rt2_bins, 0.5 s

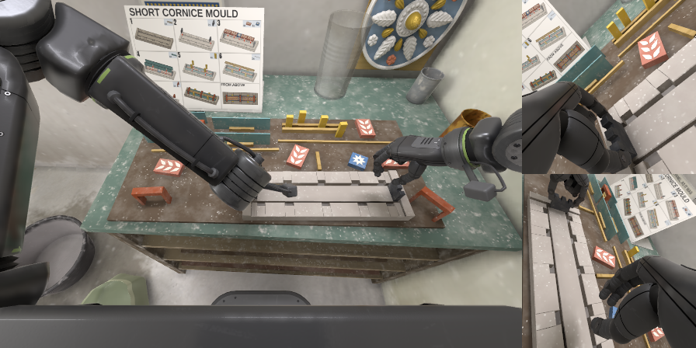R 368 -261 881, 0 0 -100, 71 71 0, 22, tips 13 22 104, 19 56 105, 5 57 105, -9 34 55, -18 33 50. L 388 14 810, -1 -2 -100, -100 -1 1, 25, tips 13 -14 104, 13 -65 105, 5 -38 52, -8 -35 47, -18 -35 43. Base. Head 0 56. Camera 123 -2 1252, 56 0 -83, 0 -100 0

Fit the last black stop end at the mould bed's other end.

0 128 128 128 128 128 128 184 128 128 128 128 128 128 128 128 128 128 128 128 128 128 128 128 129 123 128 128 128 224 128 128 128 128 128 128 128 128 128 128 128 128 128 128 128 128 128 128 128 128
